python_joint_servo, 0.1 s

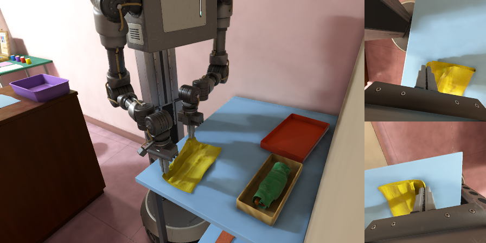R joints -21 -2 3 114 -7 -93 -105, 273 -259 37, 0 0 -100, -95 -30 0, 3. L joints -3 5 -67 102 -14 -95 8, 169 -33 40, 1 -2 -100, 95 30 0, 2. Torso joints 919. Base. Camera 860 -604 623, -69 53 -49, 63 77 -7
right.servo_j([-0.368, -0.034, 0.058, 1.991, -0.117, -1.621, -1.826])
right.gripper.move(0.003)
left.servo_j([-0.057, 0.080, -1.161, 1.778, -0.240, -1.663, 0.133])
left.gripper.move(0.002)
torso.move(0.919)
base.move(0.000, 0.000, 0.000)

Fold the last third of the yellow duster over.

right.servo_j([-0.365, -0.031, 0.055, 1.990, -0.117, -1.623, -1.823])
right.gripper.move(0.004)
left.servo_j([-0.058, 0.079, -1.153, 1.782, -0.241, -1.670, 0.127])
